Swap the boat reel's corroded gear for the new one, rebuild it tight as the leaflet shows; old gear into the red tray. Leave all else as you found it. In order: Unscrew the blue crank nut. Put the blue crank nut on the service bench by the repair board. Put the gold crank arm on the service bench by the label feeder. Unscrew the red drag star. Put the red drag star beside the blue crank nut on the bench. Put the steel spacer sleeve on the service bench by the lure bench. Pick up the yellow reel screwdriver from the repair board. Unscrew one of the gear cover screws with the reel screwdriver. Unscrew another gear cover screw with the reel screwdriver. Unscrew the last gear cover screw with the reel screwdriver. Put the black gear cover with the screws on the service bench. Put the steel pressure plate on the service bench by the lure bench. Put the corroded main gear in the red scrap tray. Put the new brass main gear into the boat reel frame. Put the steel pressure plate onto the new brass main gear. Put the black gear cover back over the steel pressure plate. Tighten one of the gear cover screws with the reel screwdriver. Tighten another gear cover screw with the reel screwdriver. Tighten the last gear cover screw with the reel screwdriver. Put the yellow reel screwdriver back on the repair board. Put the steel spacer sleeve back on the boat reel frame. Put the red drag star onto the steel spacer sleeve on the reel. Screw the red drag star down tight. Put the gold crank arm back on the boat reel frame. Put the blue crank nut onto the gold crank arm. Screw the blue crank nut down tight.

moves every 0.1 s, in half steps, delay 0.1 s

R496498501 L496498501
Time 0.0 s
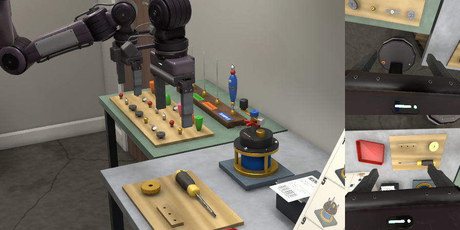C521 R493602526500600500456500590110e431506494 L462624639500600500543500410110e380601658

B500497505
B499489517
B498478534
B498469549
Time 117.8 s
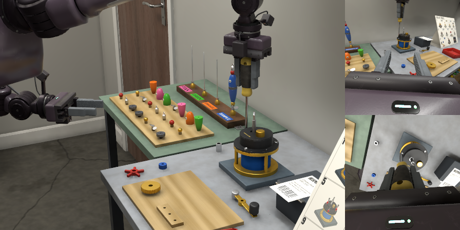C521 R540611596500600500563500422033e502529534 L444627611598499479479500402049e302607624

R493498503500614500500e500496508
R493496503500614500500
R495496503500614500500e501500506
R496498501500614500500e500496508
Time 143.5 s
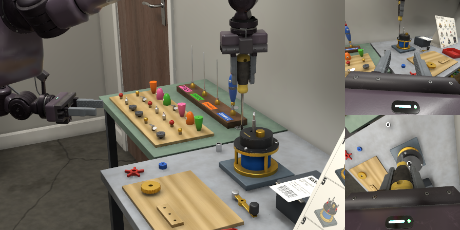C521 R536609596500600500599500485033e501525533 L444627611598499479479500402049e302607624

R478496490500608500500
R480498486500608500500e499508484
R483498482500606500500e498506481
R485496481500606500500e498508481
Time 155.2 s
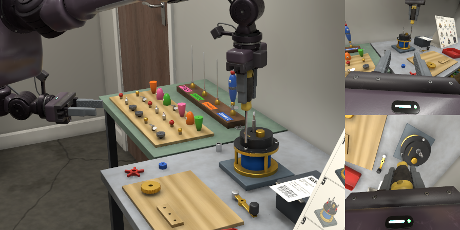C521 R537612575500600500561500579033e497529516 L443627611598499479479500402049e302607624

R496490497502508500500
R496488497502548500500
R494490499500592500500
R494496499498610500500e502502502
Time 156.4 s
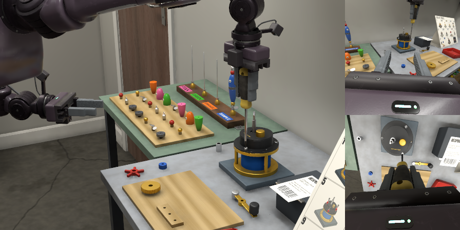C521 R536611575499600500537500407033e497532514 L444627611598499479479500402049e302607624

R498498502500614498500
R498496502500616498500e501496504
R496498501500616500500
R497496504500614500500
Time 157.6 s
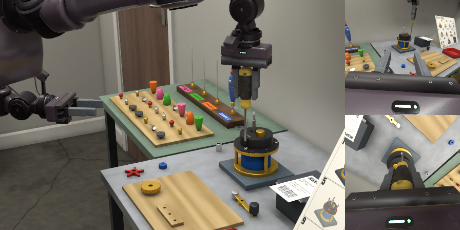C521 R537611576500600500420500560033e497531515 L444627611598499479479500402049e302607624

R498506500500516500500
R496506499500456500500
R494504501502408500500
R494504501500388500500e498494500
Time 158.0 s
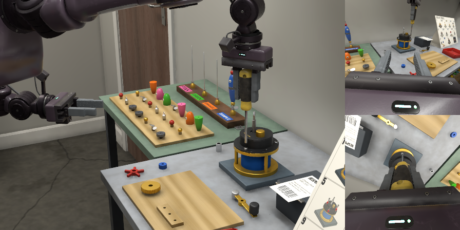C521 R537612575500600500412500547033e497531516 L444627611598499479479500402049e302607624

R494506501500386500500
R494506499502384500500e498492500
R496506499502384502500
R496506499502384502500
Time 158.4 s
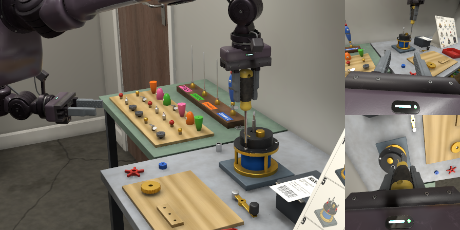C521 R537612575500600500407500464033e497530516 L443627611598499479479500402049e302607624

R494506499502384500500
R494506497502384500500
R496506497502384500500
R496506497502384502500
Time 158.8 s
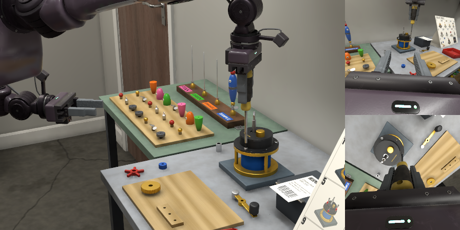C521 R536612575500600500468500405033e497529516 L443627611598499479479500402049e302607624

R496506497500384502500
R496506499500384500500
R496506497502384500500
R498506498502384502500
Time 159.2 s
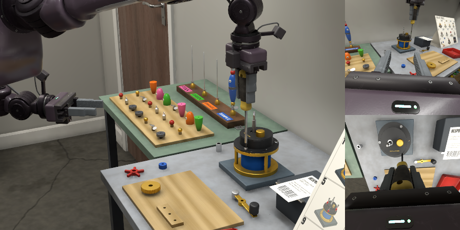C521 R537612575501600499561499421033e497529515 L443627611598499479479500402049e302607624

R498506498500384502500
R498506500500384502500
R498506500500384502500e502508500
R498506500500384500500
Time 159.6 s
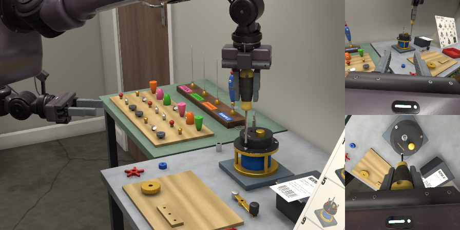C521 R537612575500600499600500496033e497529516 L443627611598499479479500402049e302607624

R498506500502384500500
R498506500502384502500
R498506500500392502500e499490504
R496506499500432500500
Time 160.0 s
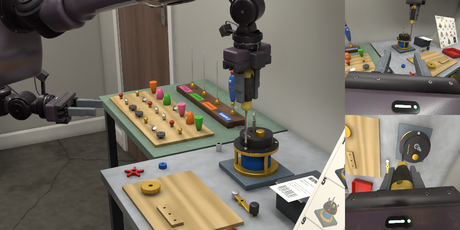C521 R537612575500600500576500566033e497530515 L443627611598499479479500402049e302607624

R496506499
R496506499500496500500
hold
R496504499
R496496499
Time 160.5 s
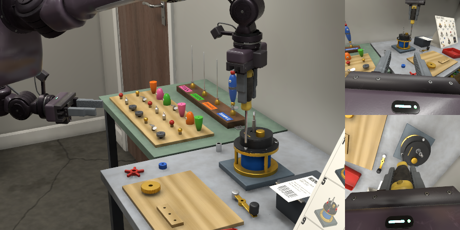C521 R537612575500600500561500579033e497528516 L443627611598499479479500402049e302607624

R496490499500508500500
R496488499500548500500
R494492497500592500500
R494496497500612500500e500504498
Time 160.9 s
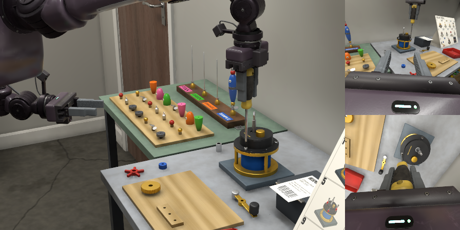C521 R537611575500600500573500569033e497529515 L444627611598499479479500402049e302607624

R496498499500614500500
R496498499500614500500
R494498499500616498500
R494496499500616498500e500500500
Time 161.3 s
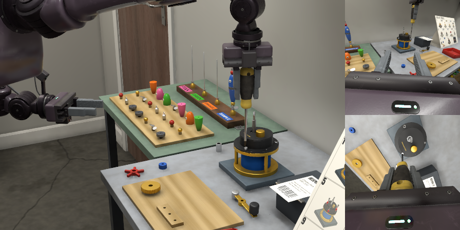C521 R537611574500600500598500479033e497531514 L444627611598499479479500402049e302607624

R494496501500614500500
R495496503500614500500e501496504
R496500501500614500500
R496498501500614500500e501498504
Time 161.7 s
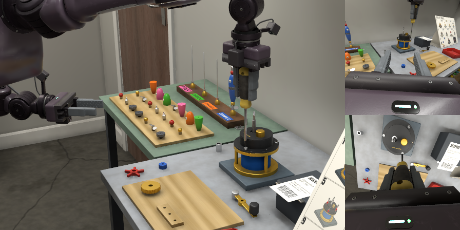C521 R536611575500600500547500412033e497531515 L444627611598499479479500402049e302607624

R496498501500616500500
R497496504500616498500e501496504
R496498501500614500500
R498496502500614500500e501498504
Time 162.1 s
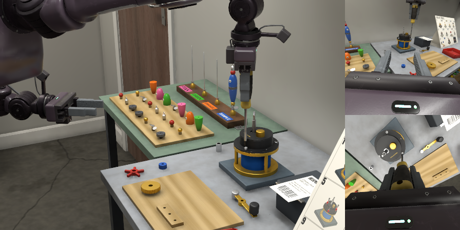C521 R536611575500600500462500407033e497531515 L444627611598499479479500402049e302607624

R498498500500614500500
R498496502500614500500e501498504
R498498502500616500500
R500498502500616500500e502494509
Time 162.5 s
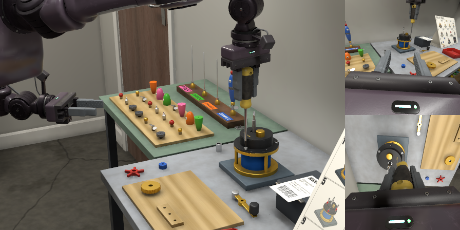C521 R537611575500600500405500469033e497531515 L444627611598499479479500402049e302607624

R498498500500614500500
R498496500500614500500e501498504
R498500498500608500500
R498502500500566500500
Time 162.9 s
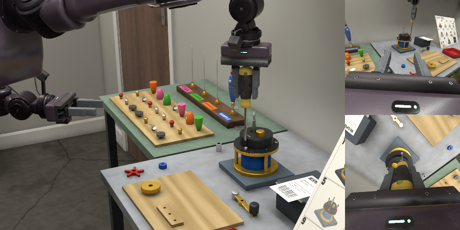C521 R537611576500600500410500543033e497531515 L444627611598499479479500402049e302607624

R498506500500514500500
R498504502500456500500e501496504
R496504501500408500500
R494504501500388500500e498492500
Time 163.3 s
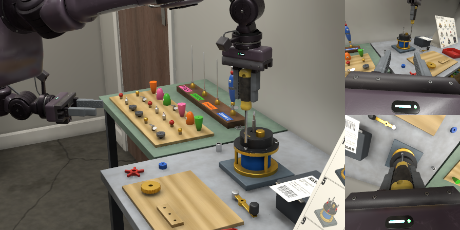C521 R537612575500600500417500556033e497531516 L444627611598499479479500402049e302607624

R494504499502386500500
R494506499502386500500
R496506499502384502500e498492500
R496506499500384502500
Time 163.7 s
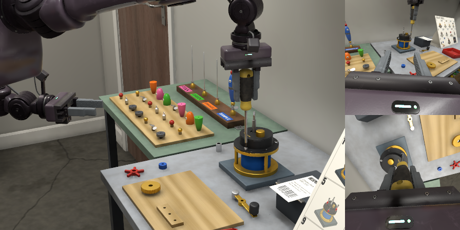C521 R537612575500600500403500474033e497530515 L443627611598499479479500402049e302607624

R494506499500384500500
R494506497502384500500
R496504497502386502500
R496504497502386502500
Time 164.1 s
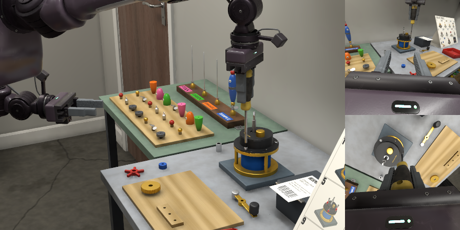C521 R536612575500600499458500409033e497529516 L443627611598499479479500402049e302607624

R496504497502384500500
R496504497502384500500
R496504497500384500500
R496504499500384502500
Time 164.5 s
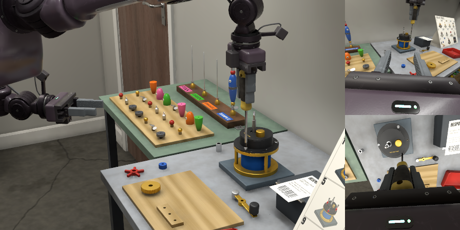C521 R537612575500600500542500409033e496529515 L443627611598499479479500402049e302607624

R498504500500384502500
R498504500500384502500
R498504498502384502500e502512498
R498504500502386500500
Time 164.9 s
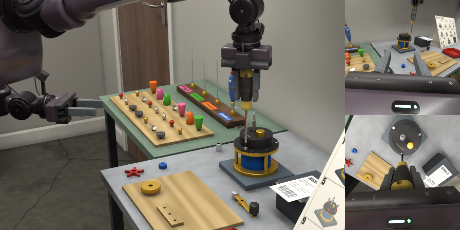C521 R537612575500600499599500485033e497529516 L443627611598499479479500402049e302607624

R498504500500386500500
R498504500500384500500
R498504500500392500500e499490504
R498504500500434500500
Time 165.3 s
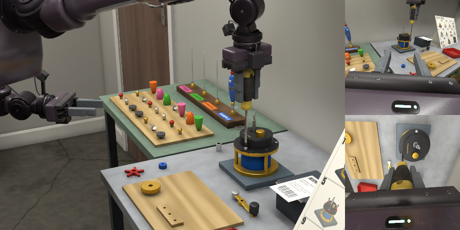C521 R537612575500600500576500566033e497529516 L443627611598499479479500402049e302607624

R496504499500476500500
hold
hold
R496496499
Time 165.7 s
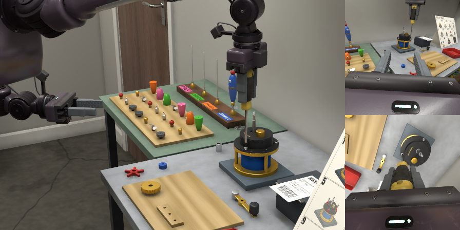C521 R537612575500600500561500579033e496528516 L443627611598499479479500402049e302607624

R496488499500510500500
R496488499500550500500
R494492499500592500500
R494496497500610500500
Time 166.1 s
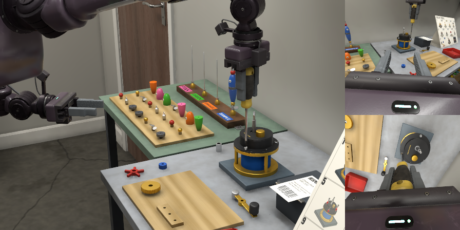C521 R537611575500600500585500552033e497529515 L444627611598499479479500402049e302607624

R496496499500614500500e500504498
R496498499500614500500
R494498499500614498500
R494498499500614498500e500502500
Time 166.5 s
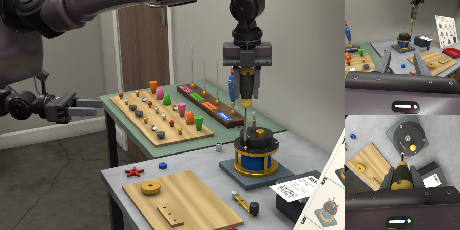C521 R537611574500600500595500469033e497531514 L444627611598499479479500402049e302607624

R494498501500614500500
R495496503500614500500e501496504
R496498501500616500500
R496498501500616500500e501496504
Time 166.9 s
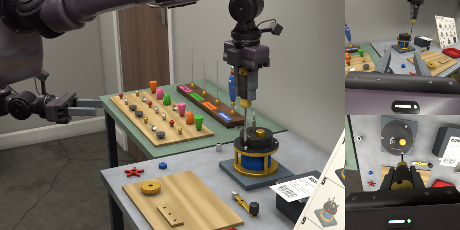C521 R536610575500600500537500407033e497531515 L444627611598499479479500402049e302607624

R496498501500614500500
R498496502500614500500e501498504
R496498499500616500500
R497496504500614500500e501496504
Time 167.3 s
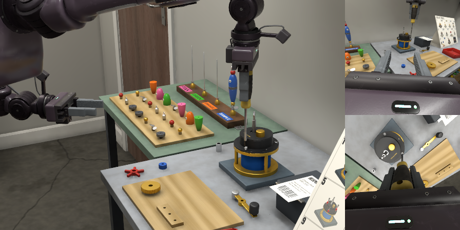C521 R536610575500600500453500412033e497531515 L444627611598499479479500402049e302607624

R498498502500614500500
R500496502500614500500e501498504
R498498500500616500500
R500496502500616500500e501498504
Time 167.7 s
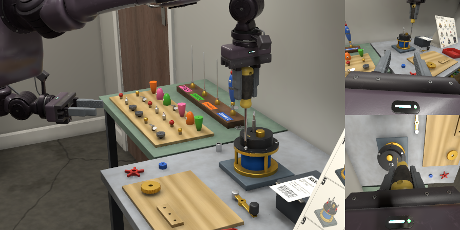C521 R537611575500600500405500469033e497531515 L444627611598499479479500402049e302607624

R498498500500614500500
R498498500500614500500e501496504
R498500498500608500500
R498502500500566500500
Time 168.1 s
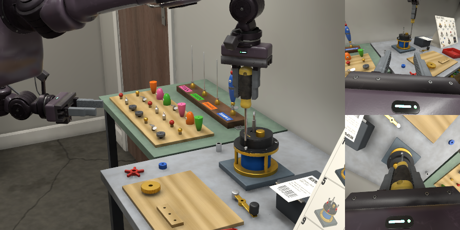C521 R537611576500600500420500560033e497531515 L444627611598499479479500402049e302607624

R496506499500514500500
R498506500500456500500e501494506
R496504501500410500500
R494504501500388500500
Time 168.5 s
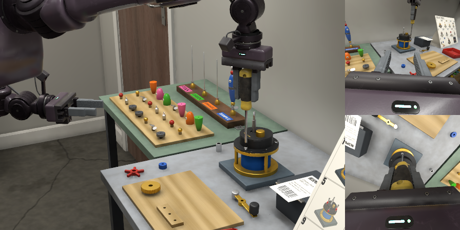C521 R537612575500600500408500539033e497531516 L444627611598499479479500402049e302607624

R494504501500384500500e500492502
R494506499502384500500
R496506499502384502500
R496506499500384502500
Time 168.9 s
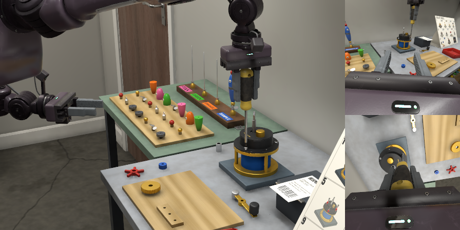C521 R537612575500600500407500464033e497530516 L443627611598499479479500402049e302607624

R494506499500384500500
R494506497502384500500
R494506497502384502500
R496506497502384502500
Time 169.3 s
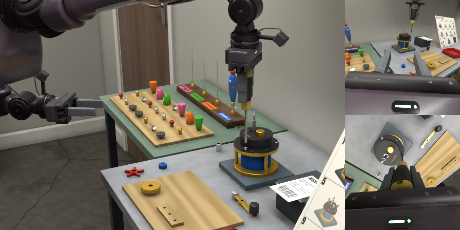C521 R536612575500600500467500405033e497529516 L443627611598499479479500402049e302607624

R496506497502384502500
R496506497502384500500
R496506497500384500500
R496504499500384500500
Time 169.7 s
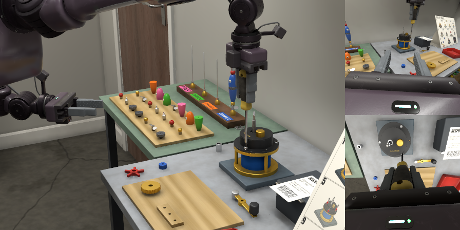C521 R537612575500600500551500414033e497530515 L443627611598499479479500402049e302607624

R498504498500384502500
R498504498500384502500
R498504500502384500500
R496504499500384500500
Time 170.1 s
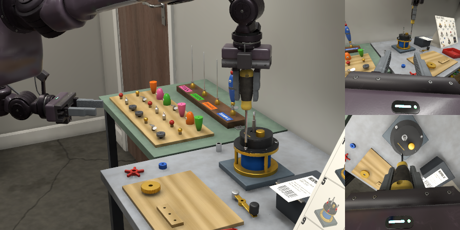C521 R537612575500600500600500495033e497529515 L444627611598499479479500402049e302607624

R498504500500382500500
R498504500500384502500
R498504500500392502500
R496504499500432500500e499492504
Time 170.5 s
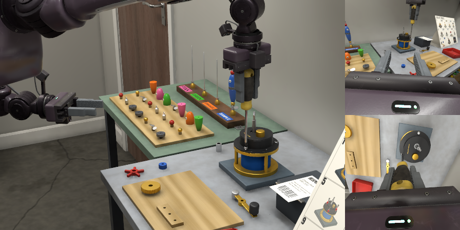C521 R537612575500600500569500572033e497529516 L443627611598499479479500402049e302607624

R496504499500476500500
hold
hold
R496496499
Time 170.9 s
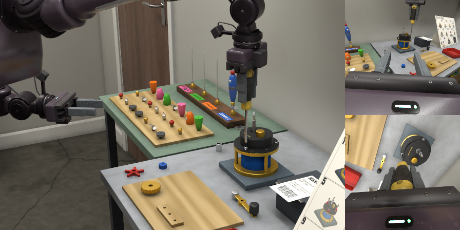C521 R537612575500600500562500579033e496528516 L443627611598499479479500402049e302607624

R496488499500508500500
R496486499500548500500
R494490499500590500500
R494496497500610500500
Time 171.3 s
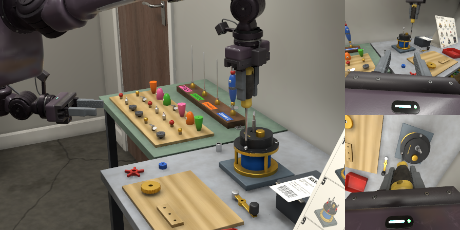C521 R537610575500600500585500553033e496529515 L444627611598499479479500402049e302607624

R494498497500614500500e500504498
R496498499500614498500
R496498501500614498500
R494498501500616500500e502502502
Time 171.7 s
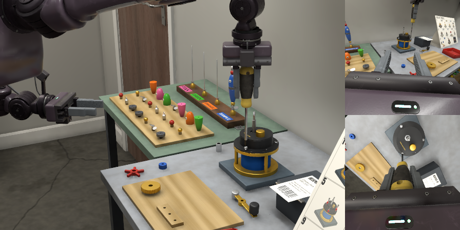C521 R537610574500600500598500480033e496530515 L444627611598499479479500402049e302607624

R494498501500616500500
R496496501500614500500e501498504
R496498501500614500500
R496496501500616500500e501496504
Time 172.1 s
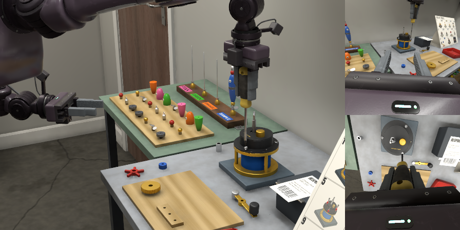C521 R536610575500600500537500407033e497531515 L444627611598499479479500402049e302607624

R496498501500616500500
R498498502500614498500e501498504
R496498501500614500500
R498496502500614500500e501498504
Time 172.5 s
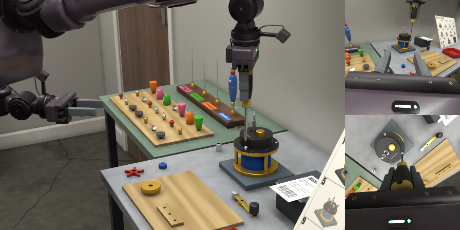C521 R536610575500600500453500412033e497531515 L444627611598499479479500402049e302607624

R498498502500616500500
R498498502500616500500e502494509
R498498500500614500500
R500496502500614500500
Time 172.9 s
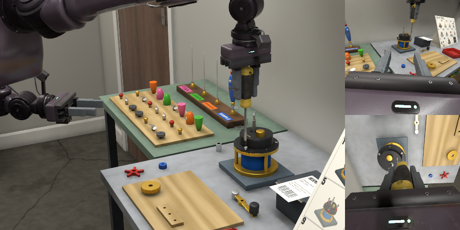C521 R537610575500600500405500469033e497530515 L444627611598499479479500402049e302607624

R498498500500616500500e501498504
R500498500500616500500
R498498500500606500500e501498504
R498502498500566500500
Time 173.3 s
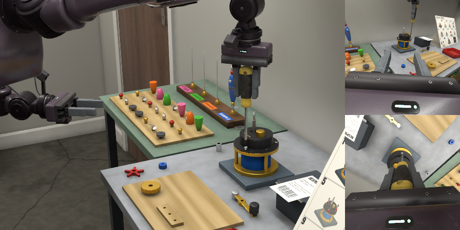C521 R537611575500600500420500560033e497531515 L444627611598499479479500402049e302607624

R498504500500516500500
R496506499500456500500
R494504501500408500500
R494504501500388500500e498492500
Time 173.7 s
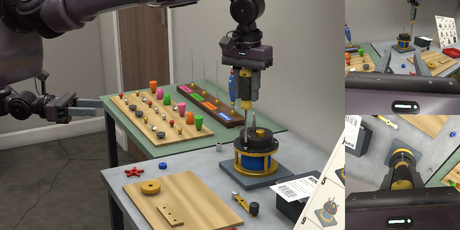C521 R537612575500600500408500538033e497531516 L444627611598499479479500402049e302607624

R494504501500384500500
R494506499500384500500
R496506499502384502500e498492500
R496506497502386502500
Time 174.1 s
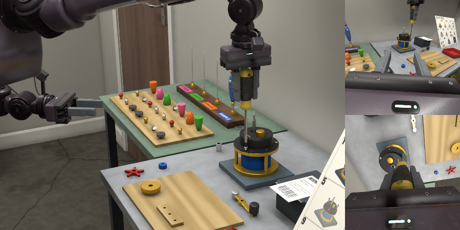C521 R537612575500600500412500453033e497529516 L443627611598499479479500402049e302607624

R494506497500386500500e500506498
R494506497500384500500
R496506497500384502500
R496506497500384502500
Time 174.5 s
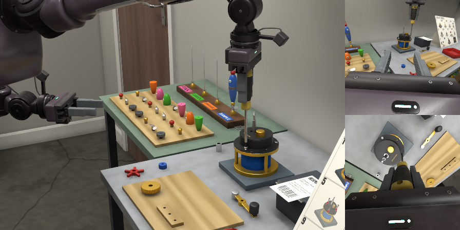C521 R536612575500600499479500402033e497529516 L443627611598499479479500402049e302607624

R496506497502384500500
R497506495502384500500
R496506497500384502500
R498506498500386502500
